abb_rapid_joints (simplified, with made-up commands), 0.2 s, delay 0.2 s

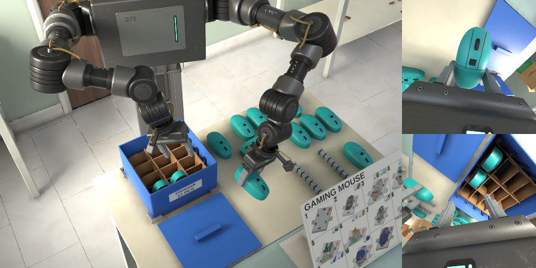R joints 106 7 -105 98 -59 14 23, 496 22 1038, -1 27 -96, -33 -91 -25, 68. L joints 104 33 -125 91 -47 21 2, 575 225 962, 0 -31 -95, 51 -82 26, 60. Torso joints 784. Base. Camera 1390 -48 2078, -67 11 -73, 18 98 -2
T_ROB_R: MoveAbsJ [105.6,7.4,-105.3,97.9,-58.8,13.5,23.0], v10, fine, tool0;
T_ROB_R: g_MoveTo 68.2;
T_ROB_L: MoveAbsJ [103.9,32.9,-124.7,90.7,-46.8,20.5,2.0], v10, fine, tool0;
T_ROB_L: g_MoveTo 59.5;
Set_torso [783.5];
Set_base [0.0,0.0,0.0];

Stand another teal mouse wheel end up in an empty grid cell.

T_ROB_R: MoveAbsJ [104.0,13.8,-99.4,105.2,-57.2,10.8,42.8], v150, fine, tool0;
T_ROB_L: MoveAbsJ [105.6,37.7,-124.0,101.5,-41.0,18.0,-20.8], v300, fine, tool0;
T_ROB_L: g_MoveTo 49.5;
Set_torso [782.1];
